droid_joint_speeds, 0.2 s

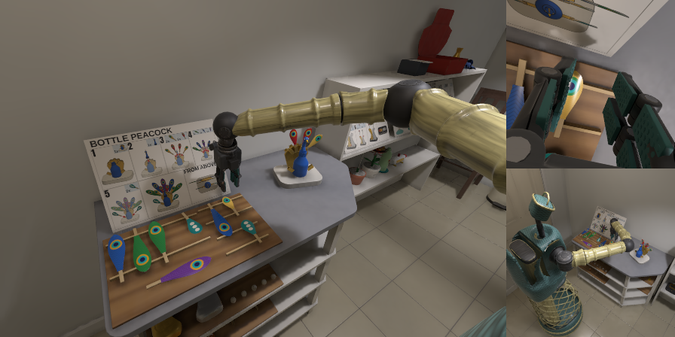R joints 90 30 76 87 84 75 52, 851 -94 869, 11 -4 -99, 10 -99 5, 41. Torso joints 675. Base. Camera 204 158 1376, 74 -40 -54, -45 -89 4

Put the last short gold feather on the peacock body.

[-0.15, -0.20, 0.05, -0.36, 0.39, 0.12, -0.20, 0.63, 0.001, 0.000, 0.000, 0.00]
